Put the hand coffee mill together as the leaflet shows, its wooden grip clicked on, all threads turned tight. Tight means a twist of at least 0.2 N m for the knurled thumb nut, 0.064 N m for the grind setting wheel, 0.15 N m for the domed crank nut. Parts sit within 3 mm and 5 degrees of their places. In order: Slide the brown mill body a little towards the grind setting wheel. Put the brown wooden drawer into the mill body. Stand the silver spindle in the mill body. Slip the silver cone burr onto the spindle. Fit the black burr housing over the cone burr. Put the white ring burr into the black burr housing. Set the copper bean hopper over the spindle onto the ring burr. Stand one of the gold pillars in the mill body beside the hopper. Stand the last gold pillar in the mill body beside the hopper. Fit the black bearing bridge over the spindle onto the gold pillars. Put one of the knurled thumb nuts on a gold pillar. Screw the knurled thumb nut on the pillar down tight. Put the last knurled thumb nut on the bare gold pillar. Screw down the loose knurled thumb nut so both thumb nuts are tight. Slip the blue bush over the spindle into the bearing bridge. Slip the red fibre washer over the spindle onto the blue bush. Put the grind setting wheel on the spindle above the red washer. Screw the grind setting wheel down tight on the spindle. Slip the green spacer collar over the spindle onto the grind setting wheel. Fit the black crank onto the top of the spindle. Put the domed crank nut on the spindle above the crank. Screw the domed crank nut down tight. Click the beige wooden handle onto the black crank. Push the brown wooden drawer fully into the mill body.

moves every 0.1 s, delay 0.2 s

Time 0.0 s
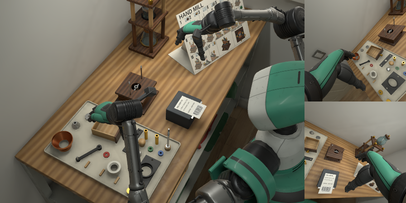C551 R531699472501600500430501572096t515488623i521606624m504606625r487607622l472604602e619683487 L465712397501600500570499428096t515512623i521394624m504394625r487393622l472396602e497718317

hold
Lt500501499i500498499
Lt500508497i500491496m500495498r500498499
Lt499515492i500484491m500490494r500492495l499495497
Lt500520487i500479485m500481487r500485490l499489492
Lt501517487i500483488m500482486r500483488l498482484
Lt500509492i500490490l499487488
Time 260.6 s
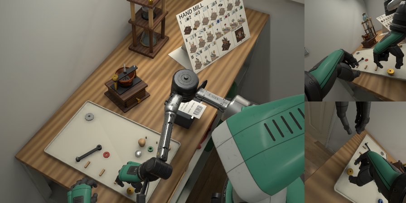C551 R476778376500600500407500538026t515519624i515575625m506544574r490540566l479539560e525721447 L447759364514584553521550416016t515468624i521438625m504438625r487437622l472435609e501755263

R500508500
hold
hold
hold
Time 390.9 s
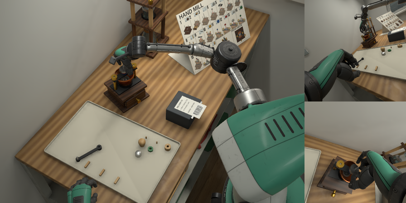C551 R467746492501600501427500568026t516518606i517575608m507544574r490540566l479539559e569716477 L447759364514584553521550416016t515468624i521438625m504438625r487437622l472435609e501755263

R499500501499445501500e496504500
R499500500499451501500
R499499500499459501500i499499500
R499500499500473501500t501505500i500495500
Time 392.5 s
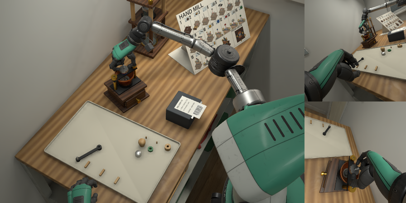C551 R467746492500600500405500470018t517523607i517569608m507544570r490540562l479540556e565718477 L447759364514584553521550416016t515468624i521438625m504438625r487437622l472435609e501755263

R501502501500548501500
R501502500500554501500m500500497r500501497l500500498
R501502500500557500500
R501502500500558500500m500500497r500501498l500501498e484489494 Le499500500
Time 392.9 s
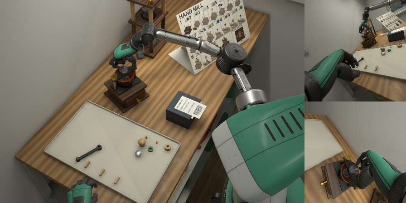C551 R467746493500600500405500530018t518523607i517569608m507544567r490540559l479540553e572717478 L447759364514584553521550416016t515468624i521438625m504438625r487437622l472435609e501755263

R500501500500558500500
R501501499500558500500
R501502499500558500500m500501499r500501499l500501499e459486480
R501502499501558500500
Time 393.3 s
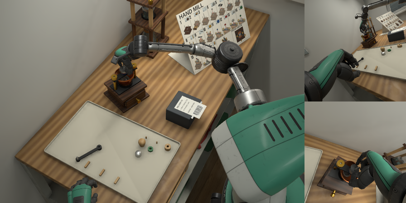C551 R467746493500600500465500594018t518523607i517569608m507544564r490541557l478541552e562713475 L447759364514584553521550416016t515468624i521438625m504438625r487437622l472435609e501755263

R501502498501558499500
R500502498500552499500
R500502498499544500500i502491497r500501500
R501502498500529500500t500504499i501495499
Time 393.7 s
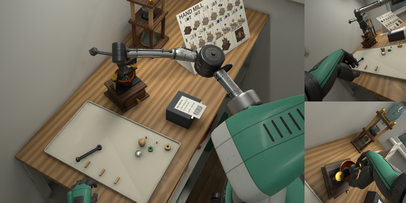C551 R467746492500600500532500595019t518523607i517569608m507545563r490542556l478542551e543710464 L447759364514584553521550416016t515468624i521438625m504438625r487437622l472435609e501755263

R501502498500514499500t500499500i500500501r500499500
Ri500501500r500499500
Rt499498500i499502500
Rt499497500i499503500
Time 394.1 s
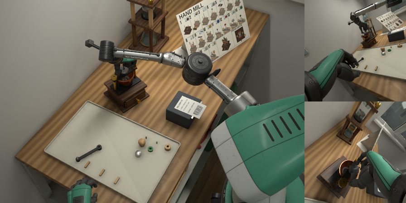C551 R468747492501600500556499583020t518523607i517569608m507545563r490542556l478542551e536710458 L447759364514584553521550416016t515468624i521438625m504438625r487437622l472435609e501755263

Rt499496500i499504500
Rt499496500i499506500m500499504r500498502l500499501
Ri499504500m500498507r500499506l501498505
Rm500498508r500499505l500499504
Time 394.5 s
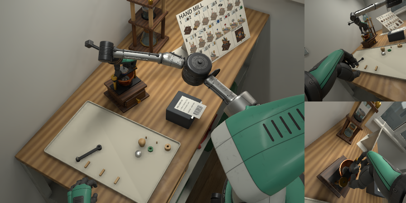C551 R467747492501600500556499583026t517519607i516574608m507545564r490541556l478541551e536711458 L447759364514584553521550416016t515468624i521438625m504438625r487437622l472435609e501755263

Rm500500506l500499503
R500498501500491500500m500501504r500500502l501498503e509495507
R500497501500478500500r500500502
R501496502500464500500m500500502l501499502
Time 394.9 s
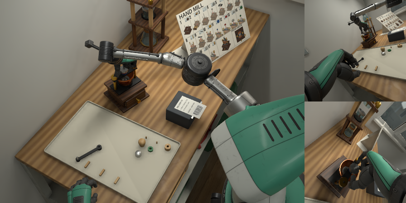C551 R467747492501600500549499587027t516518607i516576608m507544573r490540562l479539557e537710459 L447759364514584553521550416016t515468624i521438625m504438625r487437622l472435609e501755263

R501497502500452500500r500500502l500500501
R501499502500445500500r500500502l500500501e549503531
R500499501500443500500
R500500500500443500500r500500502l500501501
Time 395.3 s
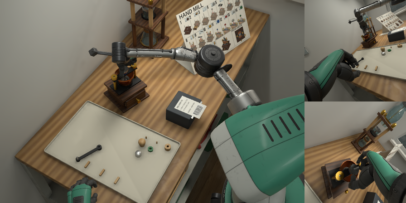C551 R467746493501600500493500600027t516518607i516576608m507544574r491540564l479538558e553710470 L447759364514584553521550416016t515468624i521438625m504438625r487437622l472435609e501755263

R499500500500443500500
R499500501500443500500l500501501e532511511
R499500501500443500500
R500499501499444500500
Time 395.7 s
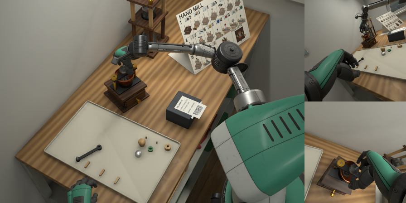C551 R467746492501600501417500555027t516518607i516576608m507544574r491540566l479539559e569715477 L447759364514584553521550416016t515468624i521438625m504438625r487437622l472435609e501755263

R500501501499445500500
R499500501499449501500
R498501500499457501500
R499500499499470500500
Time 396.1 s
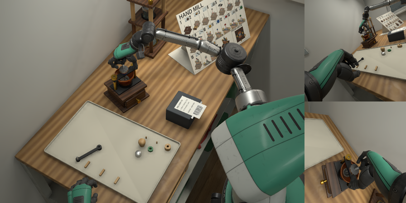C551 R467746493500600501400500492027t516518607i516576608m507544574r491540566l479539559e569718478 L447759364514584553521550416016t515468624i521438625m504438625r487437622l472435609e501755263

R500500499500485500500
hold
hold
R500500501500501500500t500503500i500497500
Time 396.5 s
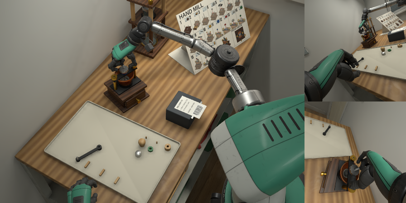C551 R467746492499600500406499465027t516518607i516576608m507544574r491540566l479539559e564718476 L447759364514584553521550416016t515468624i521438625m504438625r487437622l472435609e501755263

R500500501500503500500t501505500i501495500
R500501501500514500500i501495500
R501502500500528500500t500503500i501495500e520498506
R502501500500541500500i501495500
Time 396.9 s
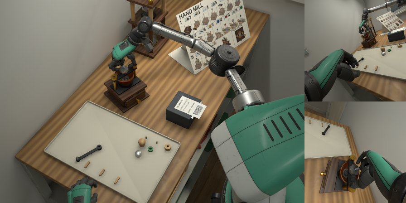C551 R466746493500600500403500478020t517522607i517571608m507544574r491540566l479539559e565718477 L447759364514584553521550416016t515468624i521438625m504438625r487437622l472435609e501755263

R501499500500549501500t499500500i500495500
R501499500500554501500t500498499i500498499
R501500500500557501500t500501499i500497498m500500498r500500498l500500499e494489496
R501500499500558501500i500497498m500500497r500500497l500500497
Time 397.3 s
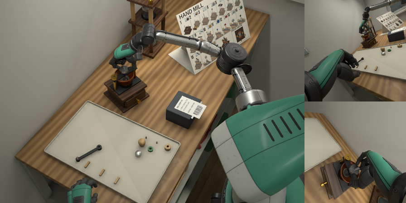C551 R467747493500600500411500545019t516522606i517568608m507544574r491540566l479539559e572717478 L447759364514584553521550416016t515468624i521438625m504438625r487437622l472435609e501755263

R501499499500558501500t501504499i501494498m500500497
R501500499500558500500m500500497r500500497l501501497
R500500499499558500500t500504499i501493498m500500497r500500497l501501498e454487478
R500500498499558500500t499505498i501492497m500500497l501501498
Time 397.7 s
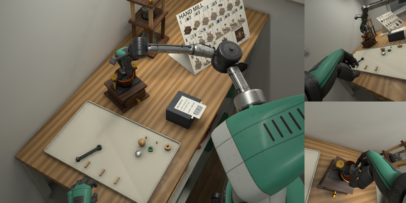C551 R468747493499600501462499593018t517523607i517568608m507544571r491540563l479539556e561712474 L447759364514584553521550416016t515468624i521438625m504438625r487437622l472435609e501755263

R501500498500557499500m500500497r499500497l500500498
R501501497500549499500t500506497i502491496m500500497l500500498
R501501497499539499500t500505498i502492497r500500498
R501501498499524500500t500502499i501497499m500500501r500500501l501500500
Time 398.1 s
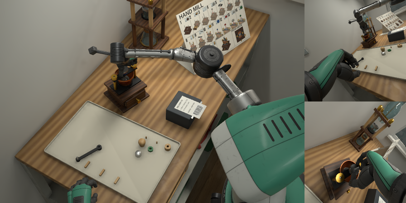C551 R467747493500600501543499590018t517523607i517568608m507544567r490540559l479540553e542710463 L447759364514584553521550416016t515468624i521438625m504438625r487437622l472435609e501755263

Rt500499500i499500500l500500501e490497490
Rt500498500i499501500r500500502 Le500501500
Rt499497500i499502500l500500501
R500502499500500499500t500497500i500503500
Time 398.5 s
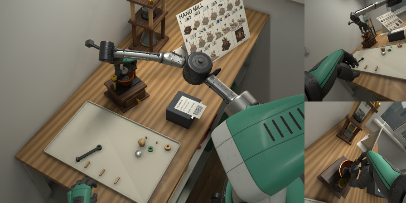C551 R468746492500600501556500583019t517522607i517569608m507544568r490540560l478540554e537709458 L447759364513583553521550416016t515468624i521438625m504438625r487437622l472435609e501754263

Rt499495500i499507500m500500501
Rt499497500m500500503r500500502l500500502
R501500500t499499500i499503500m500500505
Rr500500502
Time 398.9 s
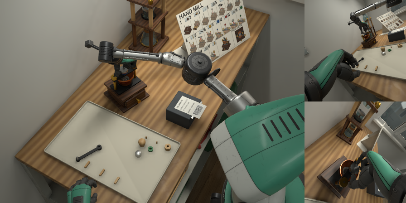C551 R467747492501600501556499583027t516517607i516575608m507544569r490540562l479540555e536710458 L447759364514584553521550416016t515468624i521438625m504438625r487437622l472435609e501755263

R500500500500498500500m500500503r500500502l500500502
R500498501500488500500r500500502
R500496501500474500500i500500499r500500502e524494520
R501497502500460500500l500500501e538495528
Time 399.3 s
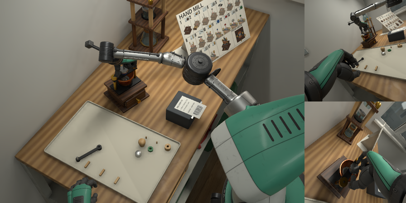C551 R467747492501600501551499586027t516518607i516576608m507544574r490540564l478540558e538710459 L447759364514584553521550416016t515468624i521438625m504438625r487437622l472435609e501755263

R501498501500449500500l501499502
R501500501500444499500
R500500501500443499500
R499500502500443500500
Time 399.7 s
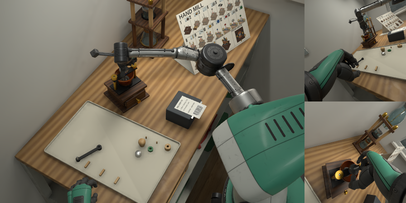C551 R468746492501600501487499599027t516518607i516576607m507544574r490540566l479539560e555710471 L447759364514584553521550416016t515468624i521438625m504438625r487437622l472435609e501754263

R499500501499443500500e539512515 Le499500500
R500499501500443500500
R500499500500443500500
R499500501499443500500
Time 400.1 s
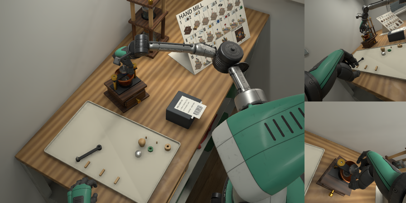C551 R467746493501600501419500559027t516518607i516576607m507544574r490540566l479539560e570715477 L447759364514584553521550416016t515468624i521438625m504438625r487437622l472435609e501755263

R499500501499445500500
R499500500499451501500
R499500499499460501500t500502499i500499500e480498495
R499499499499475501500t501505499i501495500
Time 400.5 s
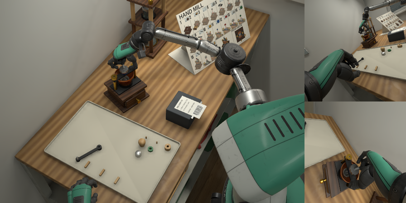C551 R467746493500600501401500487027t516518607i516576607m507544574r490540566l479539560e568718478 L447759364514584553521550416016t515468624i521438625m504438625r487437622l472435609e501755263

Rt501505500
R500499500500498500500i501495500
Ri500496500
Rt499496500i500496501
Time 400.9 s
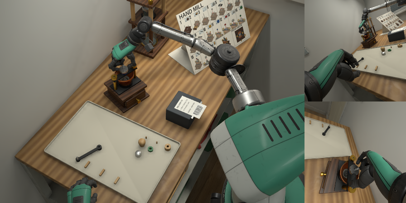C551 R466746493499600500406499466020t517522607i517571607m507544574r490540566l479539560e564717476 L447759364514584553521550416016t515468624i521438625m504438625r487437622l472435609e501755263

Ri500496501
Ri501495501
Rt500499500i501495500
Ri500495500
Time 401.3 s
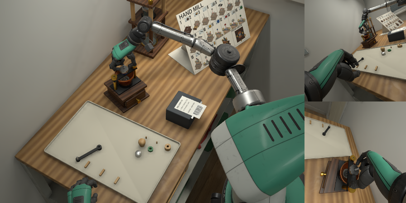C551 R466746492499600500406499466021t516519607i518565608m507544574r490540566l479539560e564717476 L447759364514584553521550416016t515468624i521438625m504438625r487437622l472435609e501755263

Ri500495500
Ri500495500
Ri500495500
Ri500495500
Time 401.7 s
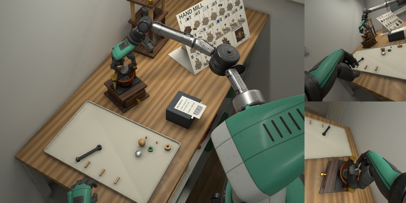C551 R466746493499600500406499466018t516519607i518560608m507544574r490540566l479539560e564717476 L447759364514584553521550416016t515468624i521438625m504438625r487437622l472435609e501755263

Ri500496501
Ri500496501
Ri500496500
Rt500502499i500499499
